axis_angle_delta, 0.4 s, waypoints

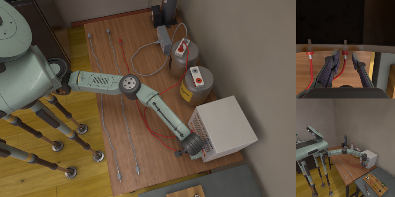R 580 -630 49, 21 -7 -97, -30 -95 0, 36. Base. Camera 279 -676 1100, 24 36 -90, 82 -57 -1

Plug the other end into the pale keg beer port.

position: -0.8 0.9 3.9
base: 0.0 0.0 0.0
